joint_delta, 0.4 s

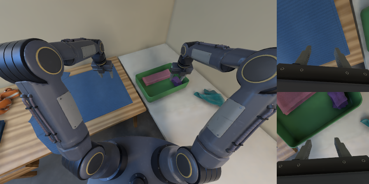R joints -8 29 -4 87 -21 61 13, 524 -219 212, 9 0 -100, 0 -100 0, 60. L joints -18 30 -23 87 -10 60 3, 524 239 211, 9 0 -100, 0 -100 0, 60. Torso joints 525. Base. Head 3 55. Camera 45 4 728, 57 3 -82, 5 -100 0

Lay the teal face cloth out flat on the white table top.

R501500500500500500499500 L499500500500500500501500 B499498412
